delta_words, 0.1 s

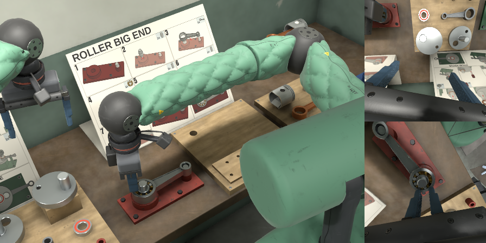R -155 813 736, 0 100 0, 18 0 -98, 17. L -340 661 772, -5 100 0, -94 -5 -33, 110. Camera 1743, -3 65 76, 100 5 0

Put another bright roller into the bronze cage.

R right 17 up 17 away 8 cw 8 L left 1 near 1 tipaway 0
